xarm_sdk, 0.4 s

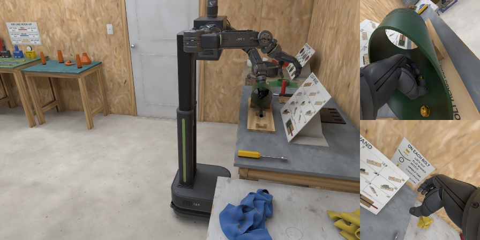R 461 -437 1252, 21 0 -98, 98 1 21, 45, tips 12 11 105, 18 67 105, 3 68 105, -11 68 102, -23 70 92. L 381 69 939, 0 1 -100, -31 95 1, 8, tips 17 -25 90, 15 -53 91, 6 -37 58, -8 -34 53, -18 -33 47. Base. Camera 270 -1672 1595, -23 87 -43, 97 24 -3
right.set_servo_cartesian([460.8, -437.4, 1251.5, 167.9, 0.1, 90.3])
right.set_gripper_position(470)
right.move_thumb(12.4, 10.6, 104.7)
right.move_index(17.7, 67.5, 105.5)
right.move_middle(3.0, 68.2, 105.3)
right.move_ring(-10.6, 68.5, 102.3)
right.move_little(-23.4, 69.7, 91.7)
left.set_servo_cartesian([381.1, 69.2, 938.7, 179.6, -0.1, -162.1])
left.set_gripper_position(81)
left.move_thumb(16.5, -24.9, 90.1)
left.move_index(15.0, -53.0, 91.1)
left.move_middle(5.7, -37.4, 58.4)
left.move_ring(-8.0, -34.1, 52.8)
left.move_little(-18.1, -33.4, 47.3)
base.move(0.0, 0.0, 0.0)

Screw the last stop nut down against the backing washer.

right.set_servo_cartesian([461.1, -437.6, 1251.2, 167.9, 0.1, 90.3])
right.set_gripper_position(469)
right.move_thumb(12.4, 10.7, 104.7)
right.move_middle(3.0, 68.0, 105.3)
right.move_ring(-10.6, 68.3, 102.3)
left.set_servo_cartesian([381.4, 69.0, 938.7, 179.6, -0.1, -162.1])
left.set_gripper_position(0)
left.move_thumb(14.7, -34.7, 87.5)
left.move_index(16.9, -41.2, 88.0)
left.move_middle(5.7, -37.4, 57.7)
left.move_ring(-8.0, -34.1, 52.5)
left.move_little(-17.8, -33.9, 46.8)
base.move(-0.1, 0.0, 0.0)
